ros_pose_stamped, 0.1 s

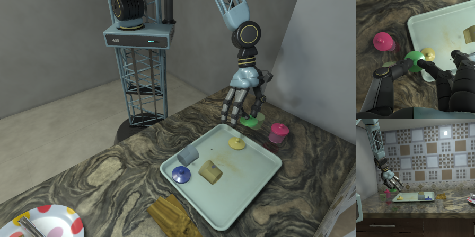R 609 591 121, 39 20 -90, 46 -89 0, 9, tips 0 -18 175, 30 95 176, 0 14 177, -30 95 176. Camera 1193 360 572, -76 -6 -65, -8 100 1
pose: {position: {x: 0.6089, y: 0.5911, z: 0.1213}, orientation: {x: -0.947, y: -0.233, z: -0.216, w: 0.052}}
gripper: {position: 0.0089}
thumb: {thumb_x: 0.0000, thumb_y: -0.0185, thumb_z: 0.1750}
index: {index_x: 0.0303, index_y: 0.0952, index_z: 0.1755}
middle: {middle_x: 0.0000, middle_y: 0.0138, middle_z: 0.1774}
ring: {ring_x: -0.0303, ring_y: 0.0952, ring_z: 0.1755}

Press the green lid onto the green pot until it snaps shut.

pose: {position: {x: 0.5627, y: 0.6105, z: 0.1207}, orientation: {x: -0.951, y: -0.206, z: -0.224, w: 0.045}}
gripper: {position: 0.0000}
thumb: {thumb_x: 0.0000, thumb_y: -0.0079, thumb_z: 0.1711}
index: {index_x: 0.0303, index_y: 0.0953, index_z: 0.1754}
middle: {middle_x: 0.0000, middle_y: -0.0045, middle_z: 0.1695}
ring: {ring_x: -0.0303, ring_y: 0.0953, ring_z: 0.1754}
